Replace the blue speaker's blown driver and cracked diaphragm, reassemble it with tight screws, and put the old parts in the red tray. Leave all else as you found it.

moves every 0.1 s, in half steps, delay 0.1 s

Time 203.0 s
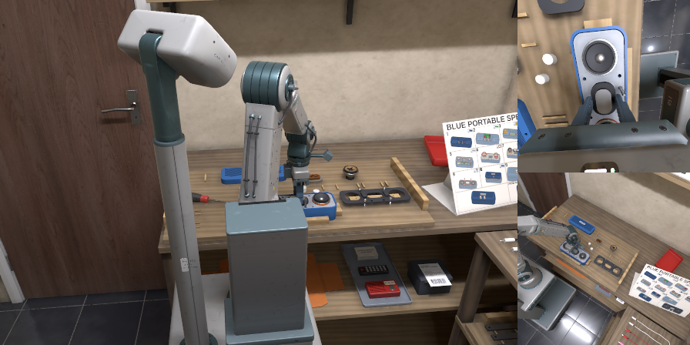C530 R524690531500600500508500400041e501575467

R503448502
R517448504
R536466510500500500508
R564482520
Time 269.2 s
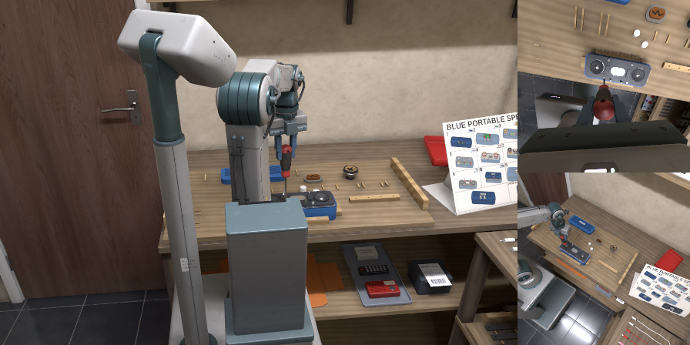C530 R514648523500600498594501535031e490572440

R501486498500492500500
R500486500500452500500
R500494500500408500500
R500498500500386500500
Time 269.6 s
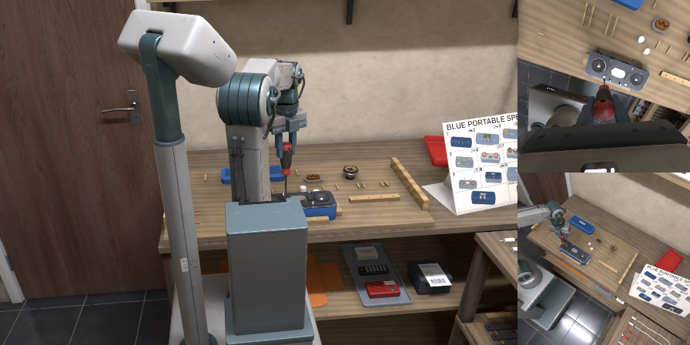C530 R514646523501600498576501565031e491572439

R500498500500384500500
R500500500500384500500
R500500500499382502500
R501500498499382502500
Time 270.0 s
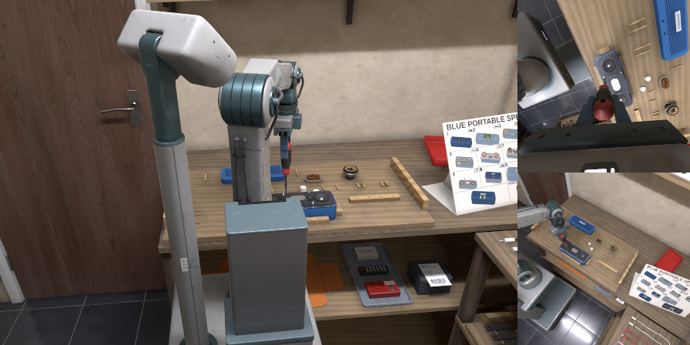C530 R514646523501600499498501600031e492572438

R501500498500382500500
R500500500500384500500
R500498500500384500500
R500498500500382500500
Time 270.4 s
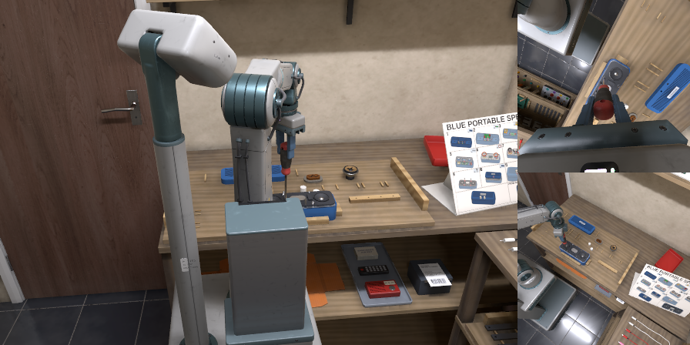C530 R514646522501600500429501570031e493572437

R500500500500382500500
R500500500500384500500
R502500501500384500500
R500498500500382500500
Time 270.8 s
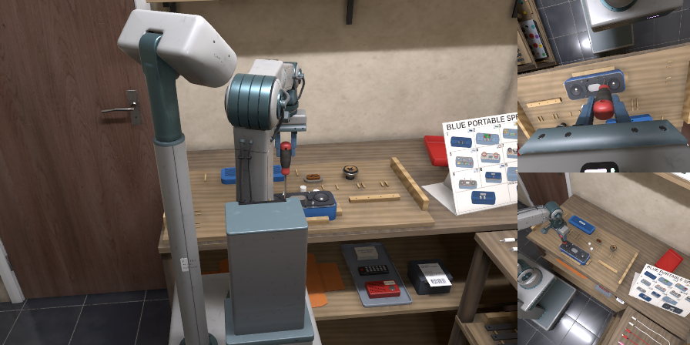C530 R514646522501600501402501479031e495572436

R500500500500382500500
R500500500500382500500
R502500501500382500500
R502498501500382500500
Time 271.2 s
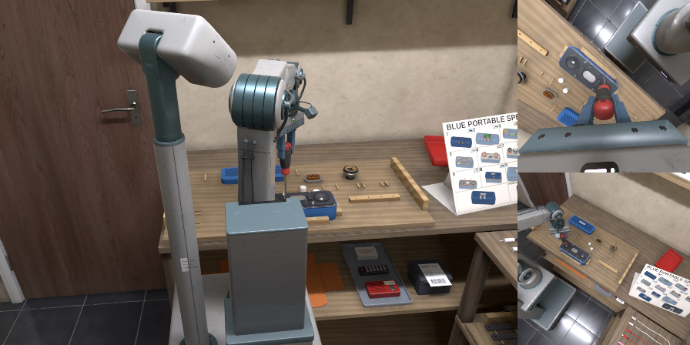C530 R514646522499600501445501416031e496572436

R500500500500384500500
R500500500502384501500
R500500500502390501500
R500510500500430500500
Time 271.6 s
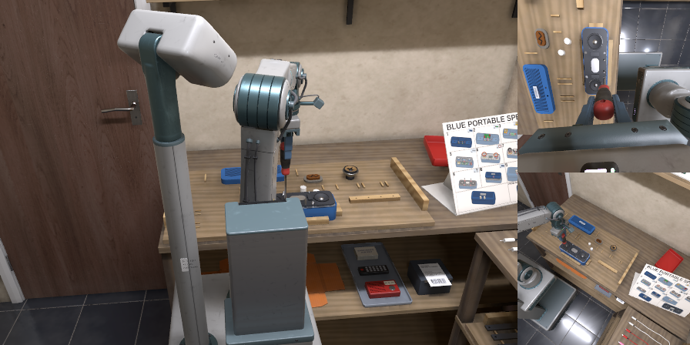C530 R514646523498600501529501404031e498572437

R500518500500484500500
R500514500500546500500
R500506500500592500500
R500504500500614500500
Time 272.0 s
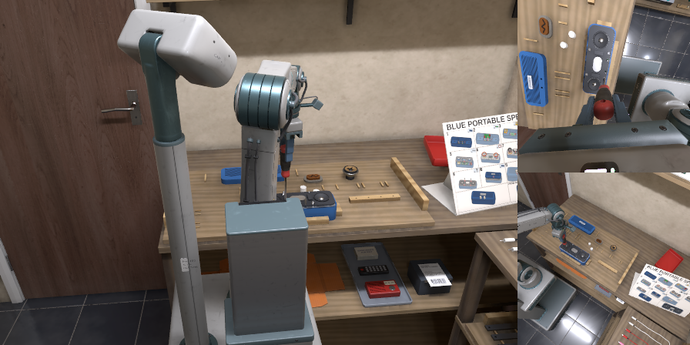C530 R514648523498600501525501403031e499572437

R500504500500620500500
R500504500500620500500
R500504500500618500500
R500504500500618500500
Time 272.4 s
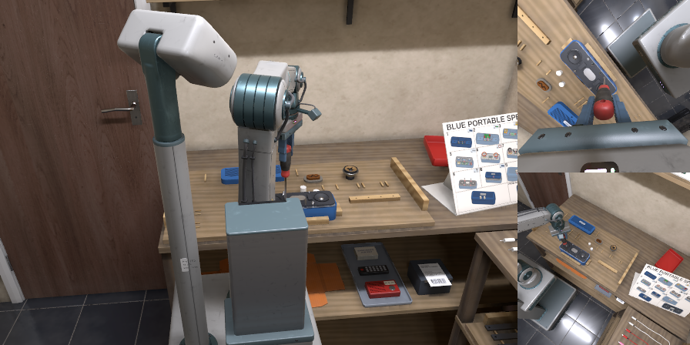C530 R514648522499600502441501419031e497572436

R500504500500620500500
R500504500500620500500
R500504500500620500500
R500504500500620500500
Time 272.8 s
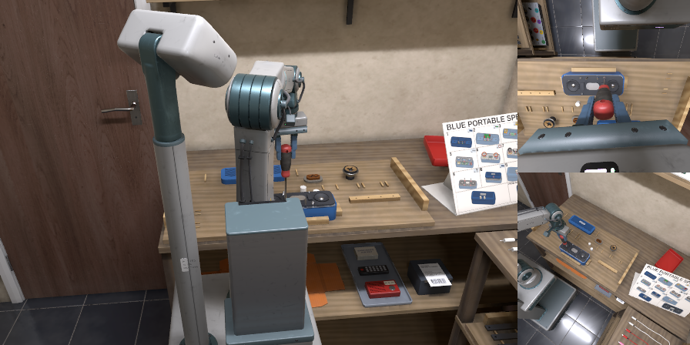C530 R514648522501600502400501505031e494572437

R500504500500618500500
R499504502500618500500
R499504502500620500500
R500504500500620500500
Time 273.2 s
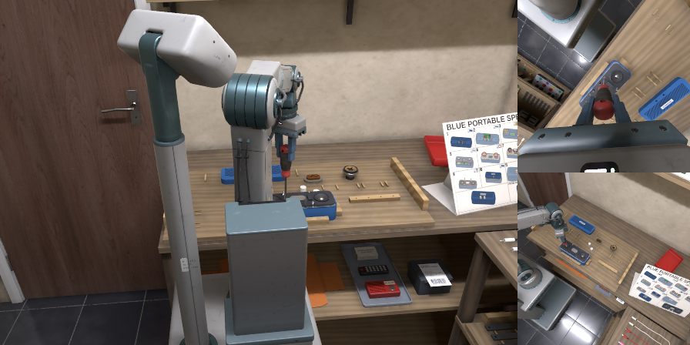C530 R514648522502600500440501580031e493572438

R500504500500618500500
R500504500500618500500
R500504500500620500500
R500504500500620500500
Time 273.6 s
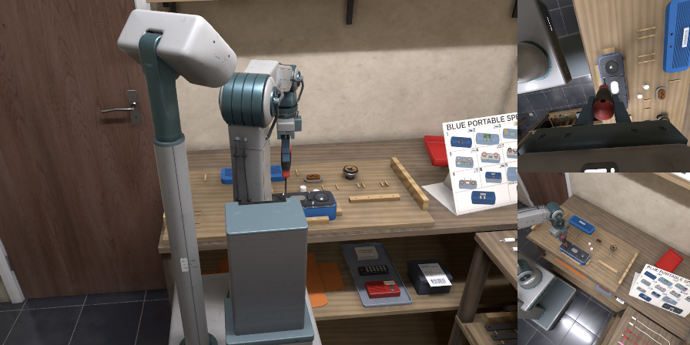C530 R514648522501600499524501597031e491572439

R500504500500620500500
R499504502500620500500
R500504500500610500500
R500504500500570500500
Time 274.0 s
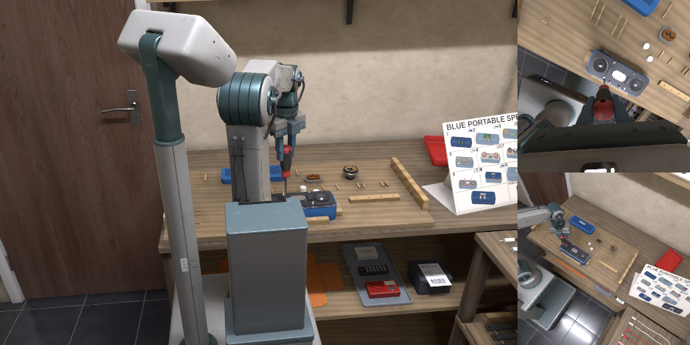C530 R514648522500600499589501546031e490572440

hold
hold
hold
R500494500
R500484500500494500500
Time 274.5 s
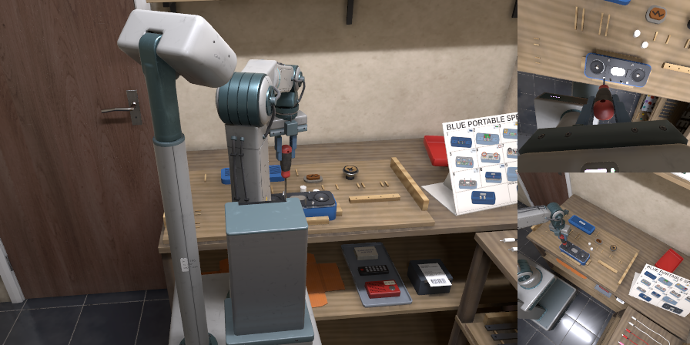C530 R514648522500600499594501535031e490572440

R500478500500454500500
R500482500498410499500
R502484501498390499500
R506484502499386502500
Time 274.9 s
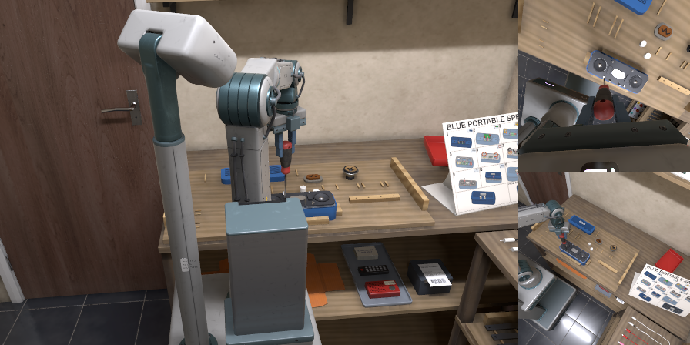C530 R514644522501600498569501573031e491572439

R513488499499386502500
R517492500500386500500
R522494500500386500500
R526496501500386500500
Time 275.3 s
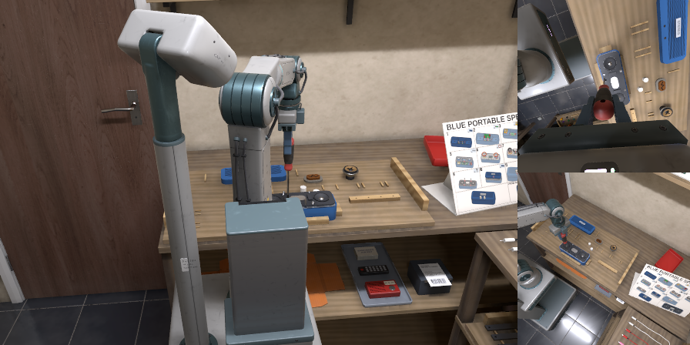C530 R516642523502600499501501600031e492572438

R529498503500386500500
R530498502500384500500
R532498503500384500500
R532498503500386500500
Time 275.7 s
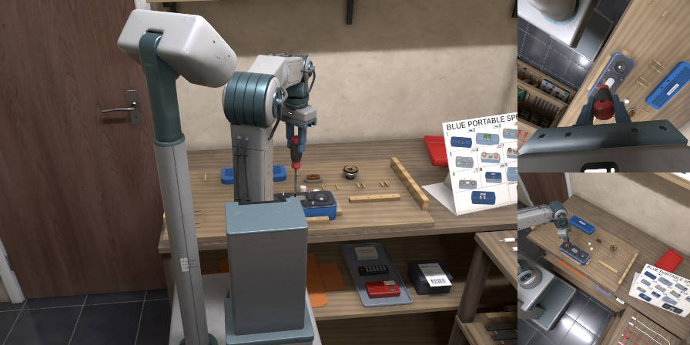C530 R523641523502600501418501557031e494572440

R530498502500386500500
R530498502500386500500
R526498501500386500500
R523498501500384500500
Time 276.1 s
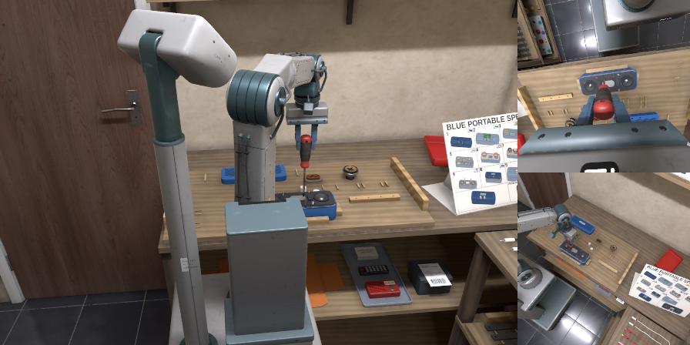C530 R529641523500600502401501486031e495572441

R518500502501384498500
R513504502501386498500
R507508500500386500500
R503510499500386500500
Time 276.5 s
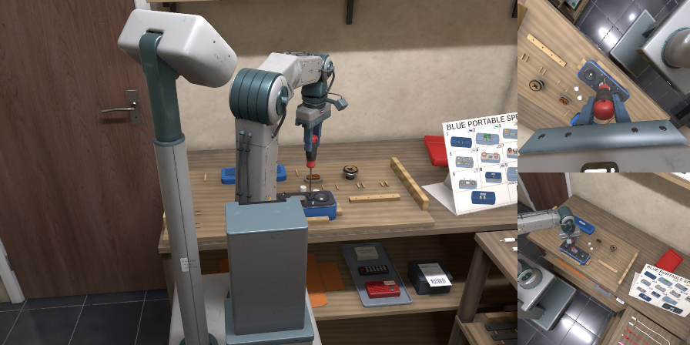C530 R533641524500600502446501416031e497572443

R500512500500384500500
R500512500500392500500
R500506500500434500500
R500502500500476500500
